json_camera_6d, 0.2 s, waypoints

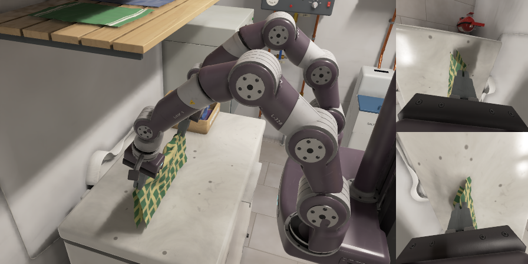R -57 -2 1154, -27 79 55, 91 40 -13, 3. L -162 141 907, -23 72 65, -90 -41 14, 3. Base. Camera 812, 2 -84 -54
{"right": {"position": [-0.057, -0.002, 1.154], "rotation": [0.325, -0.461, 0.826, 0.906, 0.401, -0.134], "gripper": 0.003}, "left": {"position": [-0.162, 0.141, 0.907], "rotation": [-0.365, 0.555, -0.748, -0.902, -0.409, 0.136], "gripper": 0.003}, "base": [0.000, 0.000, 0.000]}

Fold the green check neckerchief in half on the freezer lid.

{"right": {"position": [-0.058, -0.002, 1.154], "rotation": [0.326, -0.460, 0.826, 0.906, 0.402, -0.133], "gripper": 0.000}, "left": {"position": [-0.162, 0.141, 0.908], "rotation": [-0.365, 0.555, -0.747, -0.902, -0.411, 0.135], "gripper": 0.002}, "base": [0.000, 0.000, 0.000]}
